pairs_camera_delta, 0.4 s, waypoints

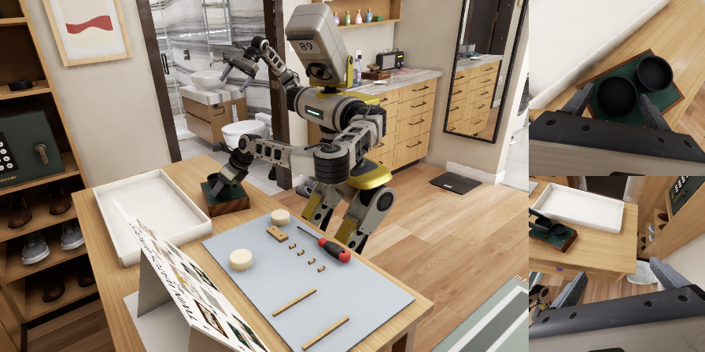R -137 -394 1431, -58 82 -3, -74 -51 44, 110. L -145 37 1133, -50 64 58, 41 -42 81, 80. Base. Camera 1408, -8 -90 -43

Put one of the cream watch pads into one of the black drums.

L: position x=+11 y=-22 z=-20 rotation rx=-0.1 ry=+0.5 rz=+0.1 | base forward=+0 left=+0 turn_left=+0.0
